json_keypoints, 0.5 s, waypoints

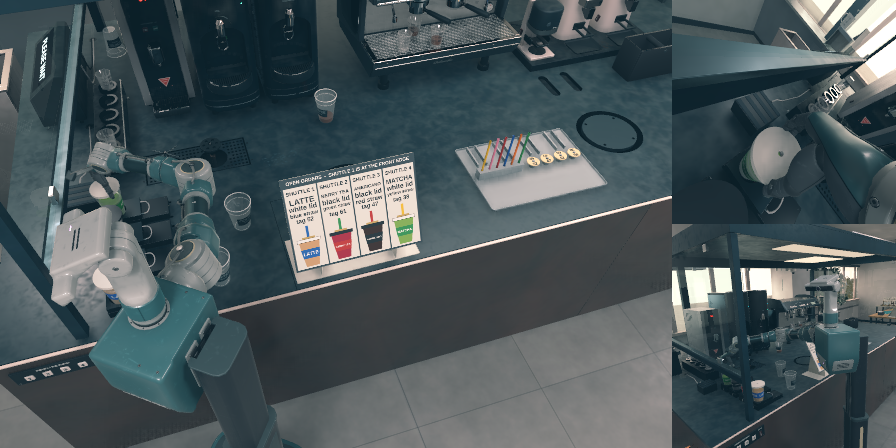R 654 -513 169, 1 0 -100, 86 -50 1, 85, tips 15 -3 125, 24 97 125, 6 97 125, -10 43 56, -22 41 51. Base. Camera -475 382 1438, 22 -60 -77, -94 -34 0
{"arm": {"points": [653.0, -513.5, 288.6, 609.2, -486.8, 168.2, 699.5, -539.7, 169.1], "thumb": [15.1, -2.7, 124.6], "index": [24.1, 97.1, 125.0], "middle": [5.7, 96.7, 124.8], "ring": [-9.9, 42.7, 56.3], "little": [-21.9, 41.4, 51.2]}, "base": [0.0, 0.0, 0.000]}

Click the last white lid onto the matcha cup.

{"arm": {"points": [652.7, -513.5, 266.6, 615.3, -490.5, 146.1, 693.4, -535.9, 147.1], "thumb": [19.2, 52.6, 116.3], "index": [21.2, 62.7, 123.2], "middle": [5.9, 72.7, 121.8], "ring": [-10.0, 42.2, 56.5], "little": [-21.6, 41.5, 51.2]}, "base": [0.1, 0.2, 0.000]}
